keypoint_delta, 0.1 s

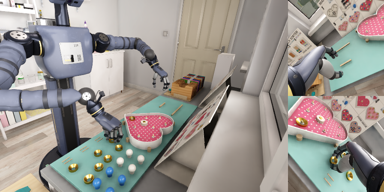R -114 459 587, 0 100 1, 98 0 -22, 25, tips 15 23 126, 24 63 126, 6 64 126, -10 41 66, -21 39 60. L 123 347 993, 0 100 0, -84 0 54, 56, tips 15 -11 124, 24 -82 126, 6 -82 125, -10 -40 66, -22 -39 59. Base. Camera 489, 2 39 92, 100 -6 0

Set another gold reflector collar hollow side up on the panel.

R500501500515500496485500503t501512497i499495498m500497498r500500498l500500498 L500500500504500497497500502t500500500i501500500m500501500r500500500l501500500
